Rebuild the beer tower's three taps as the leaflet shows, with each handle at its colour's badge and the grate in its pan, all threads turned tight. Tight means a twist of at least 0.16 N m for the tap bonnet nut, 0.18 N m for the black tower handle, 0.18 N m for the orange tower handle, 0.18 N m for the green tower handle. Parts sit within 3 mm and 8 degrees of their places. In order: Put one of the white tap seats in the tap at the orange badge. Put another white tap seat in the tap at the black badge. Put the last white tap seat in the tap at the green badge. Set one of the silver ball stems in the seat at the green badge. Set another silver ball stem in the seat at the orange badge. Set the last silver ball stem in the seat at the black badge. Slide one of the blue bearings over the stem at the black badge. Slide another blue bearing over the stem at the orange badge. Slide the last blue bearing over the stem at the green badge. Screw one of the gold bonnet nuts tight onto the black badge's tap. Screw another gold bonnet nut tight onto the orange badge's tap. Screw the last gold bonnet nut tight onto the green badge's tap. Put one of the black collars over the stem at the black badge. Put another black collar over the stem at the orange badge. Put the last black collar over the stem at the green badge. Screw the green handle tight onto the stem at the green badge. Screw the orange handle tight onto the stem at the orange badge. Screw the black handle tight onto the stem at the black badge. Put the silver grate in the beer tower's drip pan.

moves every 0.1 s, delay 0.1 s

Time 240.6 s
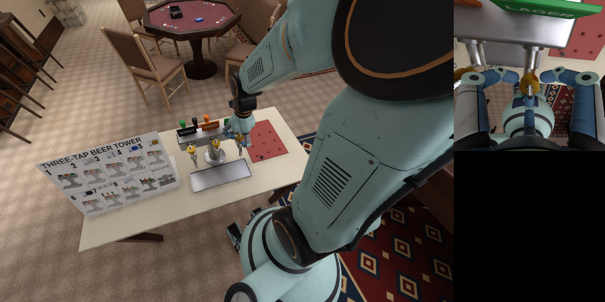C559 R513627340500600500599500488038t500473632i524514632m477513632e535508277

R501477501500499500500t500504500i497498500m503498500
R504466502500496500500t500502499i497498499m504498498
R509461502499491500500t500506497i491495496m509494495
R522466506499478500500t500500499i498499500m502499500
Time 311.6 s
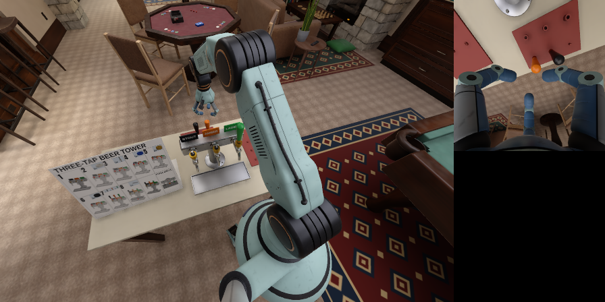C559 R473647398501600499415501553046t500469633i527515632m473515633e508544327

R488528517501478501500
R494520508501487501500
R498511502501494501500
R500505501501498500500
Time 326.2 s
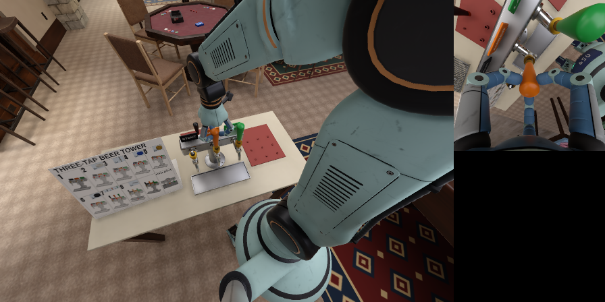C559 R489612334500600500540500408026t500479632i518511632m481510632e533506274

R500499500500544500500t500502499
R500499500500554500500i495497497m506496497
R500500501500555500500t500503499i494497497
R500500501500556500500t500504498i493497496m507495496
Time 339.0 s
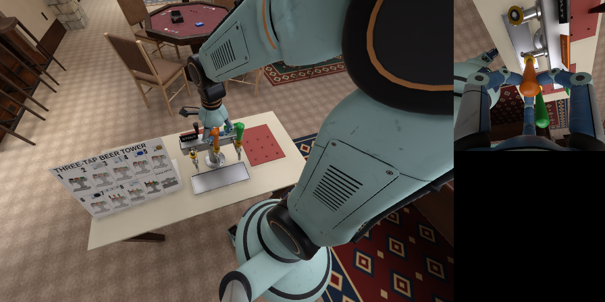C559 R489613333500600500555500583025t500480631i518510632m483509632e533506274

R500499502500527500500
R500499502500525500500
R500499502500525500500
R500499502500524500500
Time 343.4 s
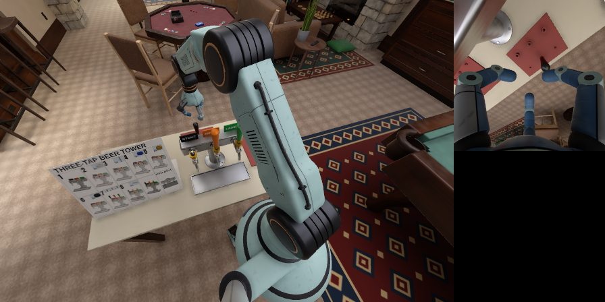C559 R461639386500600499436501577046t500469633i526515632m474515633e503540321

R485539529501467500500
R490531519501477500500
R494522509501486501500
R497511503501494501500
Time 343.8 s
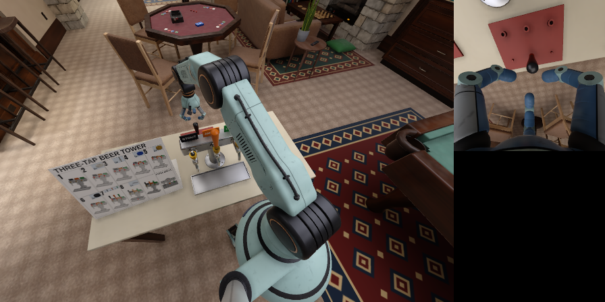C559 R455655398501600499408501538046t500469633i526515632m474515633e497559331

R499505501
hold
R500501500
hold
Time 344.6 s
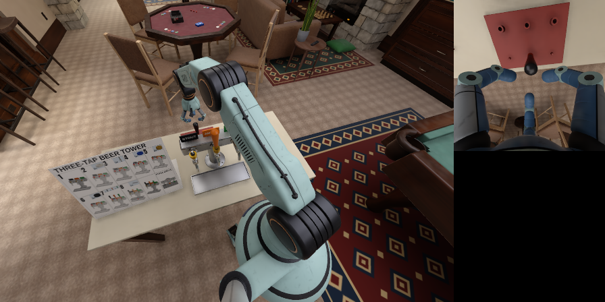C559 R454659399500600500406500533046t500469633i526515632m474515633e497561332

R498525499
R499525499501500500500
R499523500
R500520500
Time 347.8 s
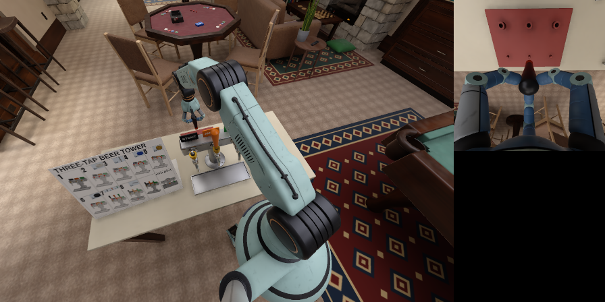C559 R453656398500600501402500519025t500478631i518510632m483509632e496560331

R502446488500469500500
R502447483500467500500
R503449479500466499500
R504452474500463499500
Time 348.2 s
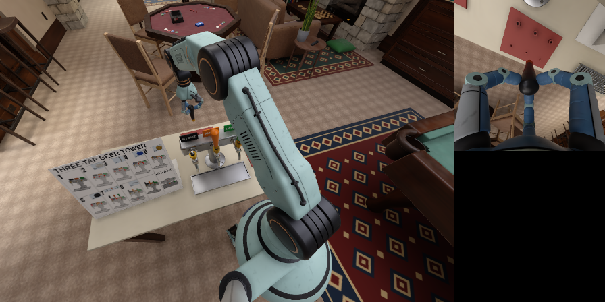C559 R454633392499600501404500472025t500478631i518510632m483509632e500545324

R505455469499462500500
R506458464499460500500
R507463460499460499500
R507469456500460499500
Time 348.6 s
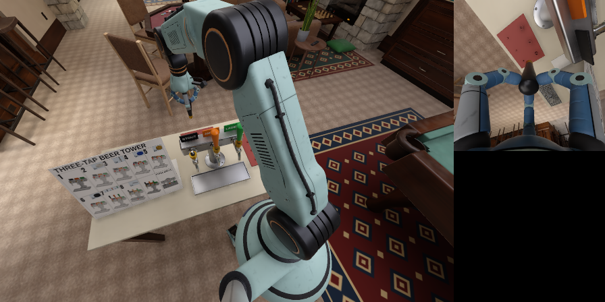C559 R457614378499600501436500423025t500478631i518510632m483509632e506530312

R507474453500459500500
R508479450499459500500
R508484448499460499500
R508489446499460499500
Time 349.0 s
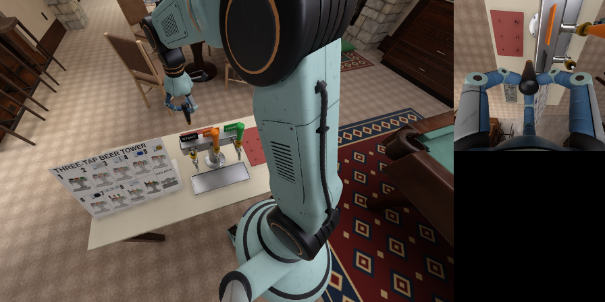C559 R460604357499600500491500400025t500478631i518510632m483509632e514517296

R508494446499461499500
R508501448499463500500
R508506452499467500500
R506510466499477500500
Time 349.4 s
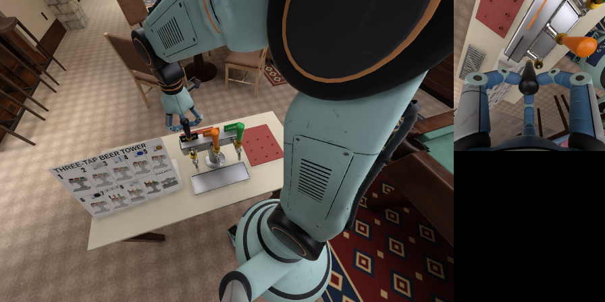C559 R464602334500600500547500412025t500478631i518510632m483509632e523509281

R503511481499487500500
R500508493499494500500
R500504497500497500500
hold
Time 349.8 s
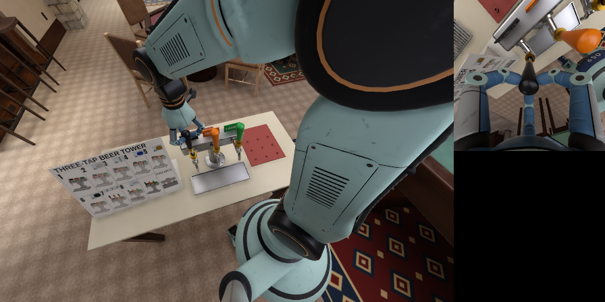C559 R465606326500600500562500422025t500478631i518510632m483509632e526507277

hold
hold
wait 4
R500501500
R501503501
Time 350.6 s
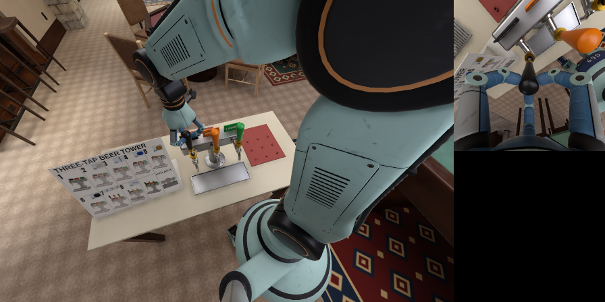C559 R465606326500600500563500422025t500478631i518510632m483509632e526507277

R501505501
R501505500
R500505500
R500505500t500506498i490495494
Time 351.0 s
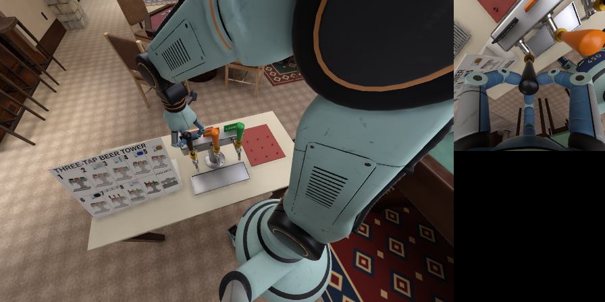C559 R465608326500600500563500422025t500478631i518510632m483509632e526507277

R500505500
R500504500
R500505500
R500505500
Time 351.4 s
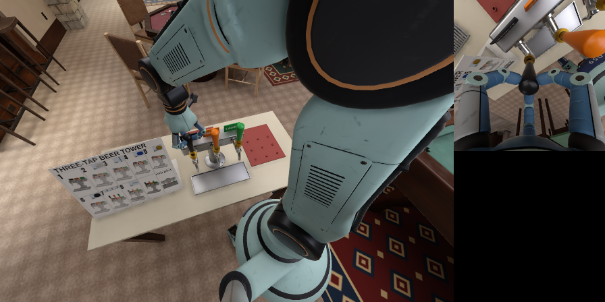C559 R465610326500600500563500422025t500478632i518510632m483509632e525508278

R501504500
R500500501
hold
Rm512494492
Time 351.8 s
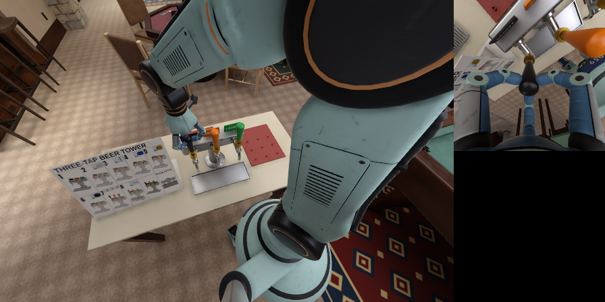C559 R465611326500600500562500422025t500479632i517510631m482510632e525508278

hold
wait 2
R501500502500523500500
R501500502499546500500t500503498i493496495m510495493
R500500501499555500500i493497496m510495494
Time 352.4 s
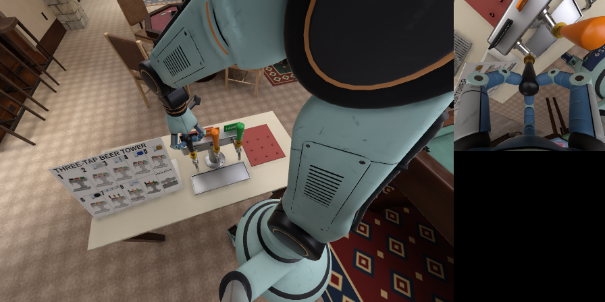C559 R465611326500600500543500410025t500479632i517510631m482510632e525508278

R500500501500556500500m509495494
R500500501500557500500t500502499i493497497m509495495
R500500501499556500500
R500500501499557500500i494497497m508495495
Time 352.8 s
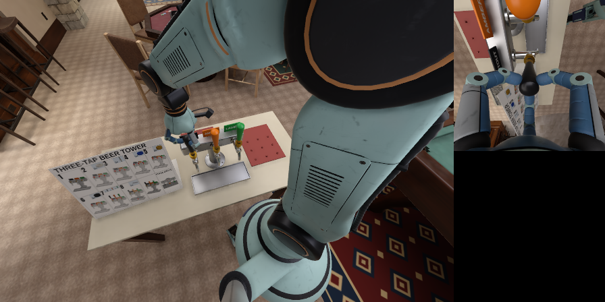C559 R465611326499600500463500407026t500478631i518510631m482510632e525508278

R500500501500556500500
R500500501500556500500
R501500501500556500500i493498497
R501500501499556500500
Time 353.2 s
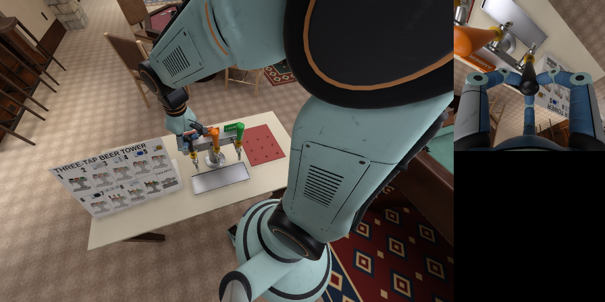C559 R465611326500600500406500465026t500478632i518510632m483510632e525508278

R501500501499557500500
R501500501500556500500
R501500500500556500500
R501500500500556500500m507495495
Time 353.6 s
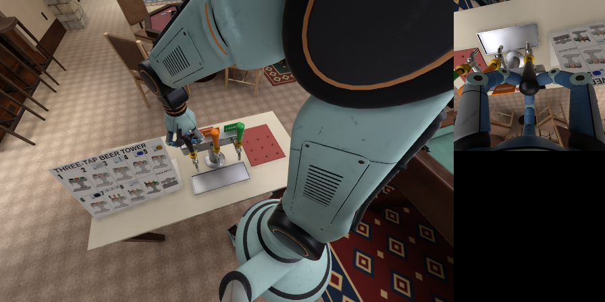C559 R465611326500600500411500546026t500478632i518510632m483510632e524508278

R500500500500555500500
R500500500500555500500
R501500500500555500500
R500500500500556500500
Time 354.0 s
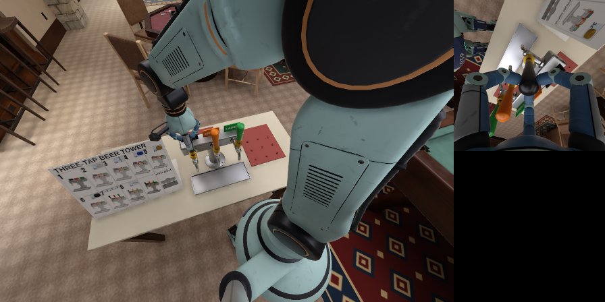C559 R465611326500600500474500597026t500478632i518510632m483510632e524508278

R500500500500556500500
R500500500500556500500
R500500500500555500500
R500500500500556500500
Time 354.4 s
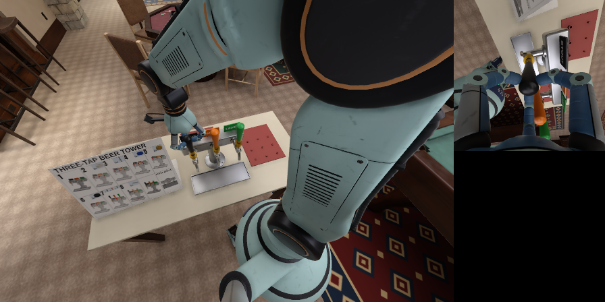C559 R465611326500600500554500584026t500478632i518510632m482509632e524508278

R500500500500556500500
R499500500500556500500
R499500500500557500500t500502500i495499498m506496496
R499500500500555500500t500501500i498500499m502498499
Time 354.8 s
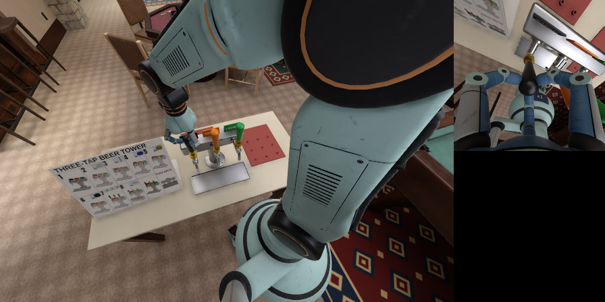C559 R465611326500600500599500516026t500478632i517510632m482510632e524508278

R499500501500547500500t500499500i501500500m499500500
R499500501500509500500t500497500i503501500m498501500
R500501500500468500500t500496500
R500501500500449500500t500498500i502501500
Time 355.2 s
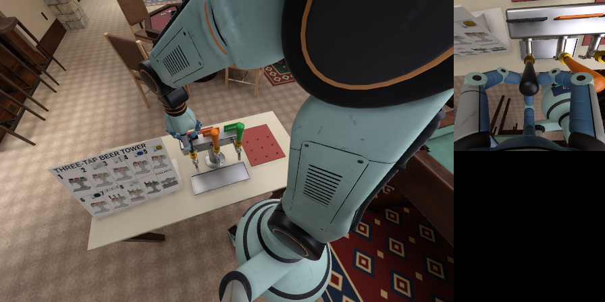C559 R465611326500600500598500480030t500476632i519511632m480511633e524508278

R500500500500445500500
R500500500500444500500
R500500500500444500500
R500500500500444500500
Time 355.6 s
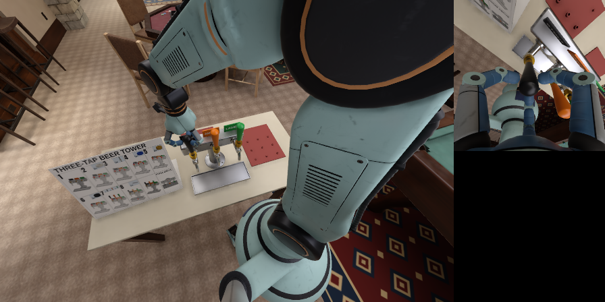C559 R465611326500600500581500558032t500475632i521512632m479511633e524508278

R500500500500444500500
R500500500500445500500m499501500
R500500500500444500500i501501500
R500500500500444500500m499502500
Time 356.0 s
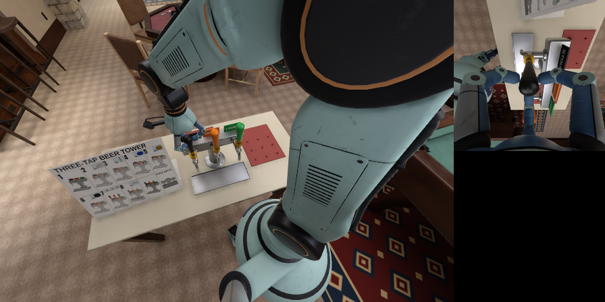C559 R465611326500600500512500599033t500475632i521512632m479511632e524508278

R500500500500445500500i501501501m499501500
R500500500500445500500
R500500500500444500500
R500500500500444500500
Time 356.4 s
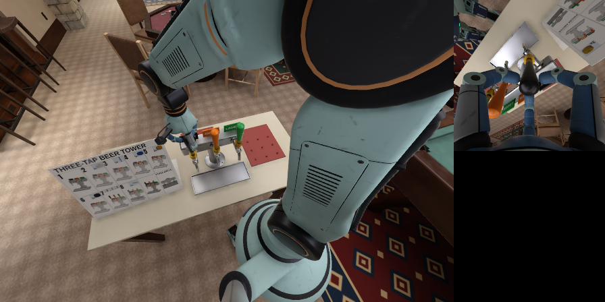C559 R465611326500600500434500575035t500475632i522513633m478512633e524508278

R500500500500445500500
R500500500500445500500t500500501
R500500500500445500500
R500500500500445500500
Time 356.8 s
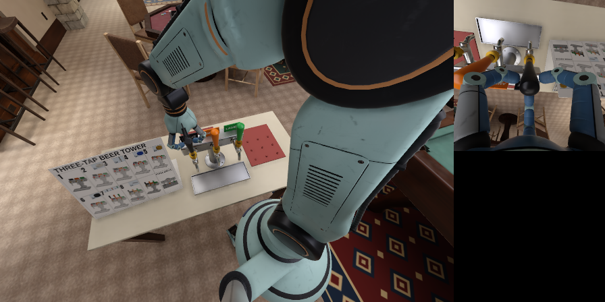C559 R465611326500600500400500502035t500474633i522513633m478512633e524508278

R500500500500444500500
R500500500500445500500
R500500500500444500500
R500500500500444500500
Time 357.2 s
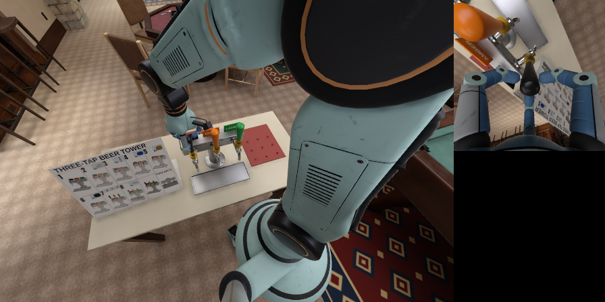C559 R465611326500600500431500427035t500474633i522513633m478512633e524508278

R500500500500445500500
R500500500500444500500
R500500500500444501500t500505500i496497500m504498500
R500500500500445501500
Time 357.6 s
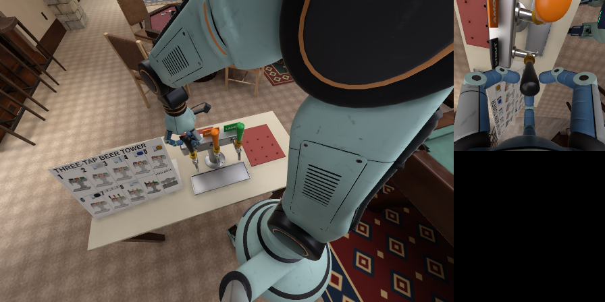C559 R465611326500600499508499400035t500475633i522513633m478512633e524508278

R500500500501449500500t500505500i495497500m504498500
R500500500501468500500t500504500i499500500m501500500
Rt500500499i497498498m503499498
Rt500502497i495496496m506497496
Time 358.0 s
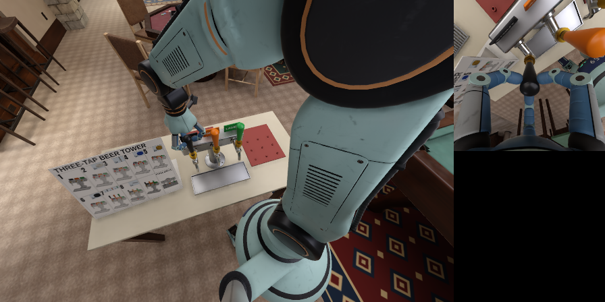C559 R465611326500600500563500422028t500480634i519511633m480511633e524508278

hold
R500500500500504500500
R500499500500523500500
R500499500500544500500i495498498m505498498
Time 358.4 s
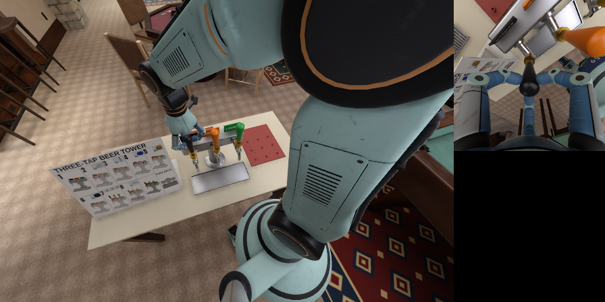C559 R465612326500600500557500418026t500479632i518510632m481511632e524508278

R500500500500553500500
R500500500500555500500i494498497m506496497
R500499500500556500500t500503498i493497496
R500499501499556500500i492497496m507495496
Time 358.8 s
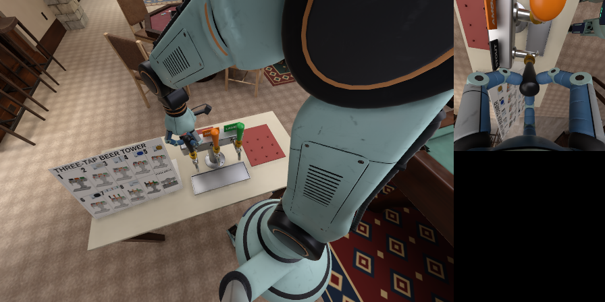C559 R465612326500600500482500402026t500479632i519510632m482511632e524508278

R500500501499555500500
R500500501500555500500
R500499501500555500500
R500499501500555500500i492498496
